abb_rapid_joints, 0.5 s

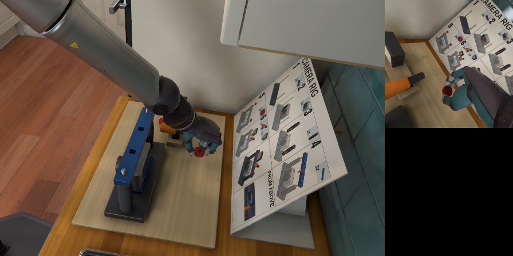R joints -8 64 19 77 -8 7 -20, 646 274 63, 0 0 -100, 77 64 0, 21, tips 15 30 124, 24 65 125, 6 66 124, -10 42 57, -22 42 51. Torso joints 865. Camera 753 -267 643, -18 72 -68, 94 33 10
MoveAbsJ [-8.4,63.7,19.4,76.9,-8.3,6.7,-19.9], vmax, fine, tool0;
g_MoveTo 20.8;
Set_thumb [15.3,29.5,123.6];
Set_index [23.9,64.6,124.9];
Set_middle [5.9,66.0,124.4];
Set_ring [-9.9,41.7,56.5];
Set_little [-21.9,41.7,51.3];
Set_torso [864.6];

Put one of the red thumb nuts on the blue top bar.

MoveAbsJ [-3.7,42.0,15.1,97.2,-3.1,5.8,-13.0], vmax, fine, tool0;
g_MoveTo 6.2;
Set_thumb [16.5,46.0,118.5];
Set_index [22.7,56.7,122.8];
Set_middle [5.8,57.5,121.4];
Set_ring [-10.7,42.4,55.8];
Set_little [-21.8,42.3,50.6];
